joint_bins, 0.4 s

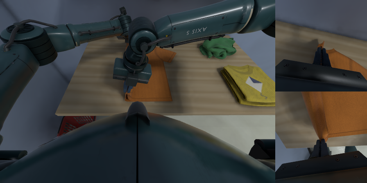R joints 104 18 -100 114 -82 65 -86, 343 39 853, 0 24 -97, 1 -97 -24, 3. L joints 87 11 -96 64 43 -56 70, 716 43 853, 78 -2 -63, -2 -100 1, 4. Torso joints 265. Base. Head 0 55. Camera 101 0 1182, 57 0 -82, 0 -100 0

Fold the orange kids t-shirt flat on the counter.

127 143 131 137 128 122 123 0 129 125 128 130 122 127 132 0 128 128 128 128 128 128
